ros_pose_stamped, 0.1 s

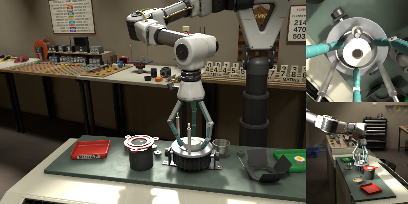R 549 -324 947, 0 0 -100, -37 93 0, 68, tips 0 -36 199, 38 21 199, -37 20 200. Base. Camera 1385 -335 1364, -94 -12 -32, -11 99 -5
pose: {position: {x: 0.5489, y: -0.3238, z: 0.9468}, orientation: {x: -0.188, y: 0.982, z: 0.002, w: 0.001}}
gripper: {position: 0.0683}
thumb: {thumb_x: 0.0000, thumb_y: -0.0362, thumb_z: 0.1988}
index: {index_x: 0.0381, index_y: 0.0212, index_z: 0.1995}
middle: {middle_x: -0.0366, middle_y: 0.0204, middle_z: 0.1997}
base: {forward: 0.0000, left: 0.0000, turn_left: 0.000}

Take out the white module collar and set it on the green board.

pose: {position: {x: 0.5492, y: -0.3234, z: 0.9475}, orientation: {x: -0.188, y: 0.982, z: 0.002, w: 0.001}}
gripper: {position: 0.0323}
thumb: {thumb_x: 0.0000, thumb_y: -0.0261, thumb_z: 0.1966}
index: {index_x: 0.0179, index_y: 0.0104, index_z: 0.1956}
middle: {middle_x: -0.0179, middle_y: 0.0106, middle_z: 0.1960}
base: {forward: -0.0001, left: 0.0000, turn_left: 0.000}
